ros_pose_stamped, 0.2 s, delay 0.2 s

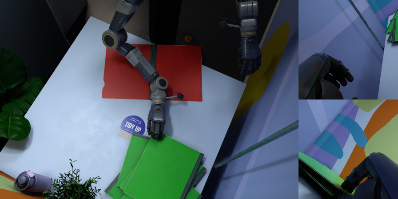R 629 -302 788, 75 -33 -57, 53 -19 82, 8, tips 15 30 126, 18 53 126, 4 54 125, -13 50 122, -27 49 110. L 500 108 955, 36 -9 -93, -90 22 -37, 30, tips 15 -24 124, 21 -70 126, 4 -69 125, -13 -70 121, -27 -72 109. Camera 889 -438 2089, -32 11 -94, 32 95 0
right_pose: {position: {x: 0.6285, y: -0.3020, z: 0.7880}, orientation: {x: 0.731, y: 0.498, z: 0.247, w: 0.396}}
right_gripper: {position: 0.0084}
right_thumb: {thumb_x: 0.0152, thumb_y: 0.0301, thumb_z: 0.1256}
right_index: {index_x: 0.0185, index_y: 0.0530, index_z: 0.1261}
right_middle: {middle_x: 0.0044, middle_y: 0.0539, middle_z: 0.1252}
right_ring: {ring_x: -0.0125, ring_y: 0.0505, ring_z: 0.1216}
right_little: {little_x: -0.0272, little_y: 0.0495, little_z: 0.1097}
left_pose: {position: {x: 0.4996, y: 0.1079, z: 0.9546}, orientation: {x: -0.606, y: 0.772, z: -0.151, w: 0.116}}
left_gripper: {position: 0.0302}
left_thumb: {thumb_x: 0.0149, thumb_y: -0.0245, thumb_z: 0.1243}
left_index: {index_x: 0.0209, index_y: -0.0698, index_z: 0.1258}
left_middle: {middle_x: 0.0038, middle_y: -0.0695, middle_z: 0.1251}
left_ring: {ring_x: -0.0127, ring_y: -0.0696, ring_z: 0.1215}
left_little: {little_x: -0.0274, little_y: -0.0717, little_z: 0.1091}

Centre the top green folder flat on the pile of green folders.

right_pose: {position: {x: 0.6286, y: -0.3029, z: 0.7801}, orientation: {x: 0.744, y: 0.504, z: 0.231, w: 0.373}}
right_gripper: {position: 0.0265}
right_thumb: {thumb_x: 0.0151, thumb_y: 0.0189, thumb_z: 0.1244}
right_index: {index_x: 0.0174, index_y: 0.0703, index_z: 0.1250}
right_middle: {middle_x: 0.0044, middle_y: 0.0645, middle_z: 0.1248}
right_ring: {ring_x: -0.0125, ring_y: 0.0692, ring_z: 0.1214}
right_little: {little_x: -0.0281, little_y: 0.0698, little_z: 0.1096}
left_pose: {position: {x: 0.4999, y: 0.1077, z: 0.9546}, orientation: {x: -0.606, y: 0.772, z: -0.151, w: 0.116}}
left_gripper: {position: 0.0305}
left_thumb: {thumb_x: 0.0147, thumb_y: -0.0243, thumb_z: 0.1240}
left_middle: {middle_x: 0.0038, middle_y: -0.0696, middle_z: 0.1251}
left_ring: {ring_x: -0.0130, ring_y: -0.0694, ring_z: 0.1213}
left_little: {little_x: -0.0274, little_y: -0.0718, little_z: 0.1091}
